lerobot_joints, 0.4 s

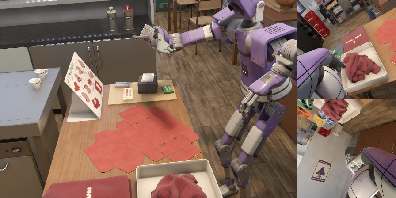R joints 84 30 -43 88 -46 58 -40, 518 42 1328, 7 80 60, -24 60 -77, 96, tips 15 -12 123, 21 106 124, 4 106 125, -13 107 122. L joints 8 69 59 114 81 -104 6, 334 477 1192, 0 0 -100, -100 0 0, 96, tips 15 12 123, 21 -106 124, 4 -106 125, -13 -107 122. Torso joints 486. Base. Camera 934 1181 1764, -24 -82 -52, -95 31 -6
{"right_j1.pos": 84.5, "right_j2.pos": 29.7, "right_j3.pos": -43.5, "right_j4.pos": 88.2, "right_j5.pos": -46.3, "right_j6.pos": 57.7, "right_j7.pos": -40.4, "right_grip.pos": 100, "right_thumb_x.pos": 15.0, "right_thumb_y.pos": -12.1, "right_thumb_z.pos": 123.0, "right_index_x.pos": 21.1, "right_index_y.pos": 105.7, "right_index_z.pos": 124.2, "right_middle_x.pos": 3.9, "right_middle_y.pos": 106.3, "right_middle_z.pos": 125.3, "right_ring_x.pos": -12.6, "right_ring_y.pos": 106.7, "right_ring_z.pos": 121.6, "left_j1.pos": 8.5, "left_j2.pos": 68.7, "left_j3.pos": 58.6, "left_j4.pos": 114.2, "left_j5.pos": 80.6, "left_j6.pos": -103.9, "left_j7.pos": 6.0, "left_grip.pos": 100, "left_thumb_x.pos": 15.0, "left_thumb_y.pos": 12.0, "left_thumb_z.pos": 123.1, "left_index_x.pos": 21.1, "left_index_y.pos": -105.7, "left_index_z.pos": 124.2, "left_middle_x.pos": 3.9, "left_middle_y.pos": -106.2, "left_middle_z.pos": 125.3, "left_ring_x.pos": -12.6, "left_ring_y.pos": -106.9, "left_ring_z.pos": 121.5, "t1.pos": 485.6, "forward.pos": 0.0, "left.pos": 0.0, "turn_left.pos": 0.0}

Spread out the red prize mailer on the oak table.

{"right_j1.pos": 62.4, "right_j2.pos": 36.4, "right_j3.pos": -27.7, "right_j4.pos": 80.0, "right_j5.pos": -21.7, "right_j6.pos": 36.7, "right_j7.pos": -18.0, "right_grip.pos": 100, "right_thumb_x.pos": 14.9, "right_thumb_y.pos": -12.0, "right_thumb_z.pos": 123.1, "right_index_x.pos": 21.1, "right_index_y.pos": 105.6, "right_index_z.pos": 124.3, "right_middle_x.pos": 3.9, "right_middle_y.pos": 106.3, "right_middle_z.pos": 125.3, "right_ring_x.pos": -12.6, "right_ring_y.pos": 106.7, "right_ring_z.pos": 121.6, "left_j1.pos": 8.4, "left_j2.pos": 68.7, "left_j3.pos": 58.6, "left_j4.pos": 114.2, "left_j5.pos": 80.5, "left_j6.pos": -104.0, "left_j7.pos": 5.9, "left_grip.pos": 100, "left_thumb_x.pos": 15.0, "left_thumb_y.pos": 12.0, "left_thumb_z.pos": 123.1, "left_index_x.pos": 21.1, "left_index_y.pos": -105.7, "left_index_z.pos": 124.2, "left_middle_x.pos": 3.9, "left_middle_y.pos": -106.2, "left_middle_z.pos": 125.3, "left_ring_x.pos": -12.6, "left_ring_y.pos": -106.9, "left_ring_z.pos": 121.5, "t1.pos": 485.6, "forward.pos": -0.1, "left.pos": -0.1, "turn_left.pos": 0.0}
